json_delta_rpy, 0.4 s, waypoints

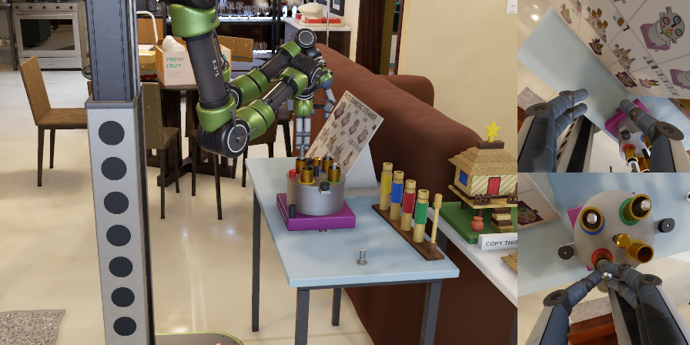R 398 119 975, 0 -10 -100, -11 -99 10, 3, tips 0 -10 145, 12 10 147, -12 9 147. L 490 359 1010, 0 1 -100, 70 -72 -1, 45, tips 0 32 146, 12 -30 147, -12 -31 147. Base. Camera 103 -1559 1501, 9 94 -34, 100 -9 1

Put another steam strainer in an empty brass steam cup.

{"right": {"position": {"x": -0.9, "y": 0.6, "z": -4.2}, "rotation": {"roll": -0.5, "pitch": 0.5, "yaw": 0.0}, "grip": 0.00, "thumb": {"thumb_x": 0.0, "thumb_y": 5.1, "thumb_z": -2.0}, "index": {"index_x": 0.0, "index_y": -5.5, "index_z": -2.0}, "middle": {"middle_x": 0.0, "middle_y": -3.4, "middle_z": -1.2}}, "left": {"position": {"x": 0.1, "y": -0.1, "z": 0.0}, "thumb": {"thumb_x": 0.0, "thumb_y": -0.1, "thumb_z": 0.0}, "index": {"index_x": 0.0, "index_y": 0.5, "index_z": 0.0}, "middle": {"middle_x": 0.0, "middle_y": -0.8, "middle_z": -0.1}}, "base": {"forward": 0.0, "left": -0.1, "turn_left": 0.0}}
